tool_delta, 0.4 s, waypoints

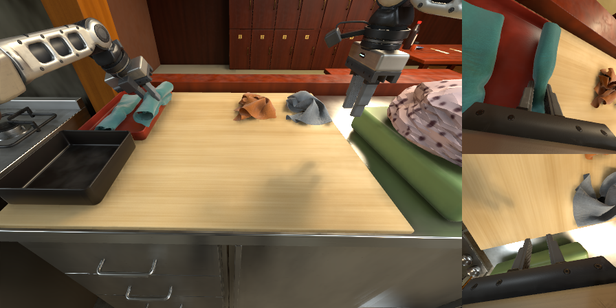R 275 201 406, 0 100 0, 3 0 100, 30. L -244 255 578, 29 85 43, 95 -31 -3, 20. Base. Head 0 40. Camera 315, 0 64 77, 100 0 0

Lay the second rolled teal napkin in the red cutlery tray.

R500500500 L500465501503500501495 B500500500
